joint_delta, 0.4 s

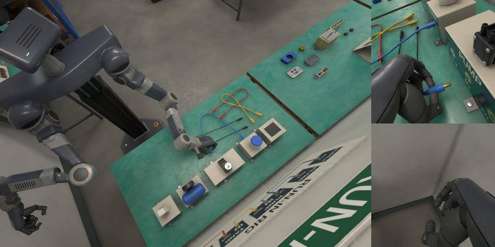R joints -1 73 75 115 -36 -107 -43, 397 -456 230, 26 27 -93, 71 -70 0, 15, tips 17 26 107, 17 68 108, 6 43 75, -10 41 66, -21 39 60. L joints 39 37 -54 78 -12 -91 108, 573 358 34, 36 0 -93, 1 -100 0, 2, tips 17 -34 106, 19 -57 108, 6 -45 63, -10 -42 56, -22 -42 51. Torso joints 578. Base. Camera 727 199 1004, -37 14 -92, 58 81 -11

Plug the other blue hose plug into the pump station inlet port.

R500500500501500499499499t500500500i499500500m500500500r500500500l500500500 L441550528419523499524498t501493497i501507496m500501500r500500500l500500500 B500500500
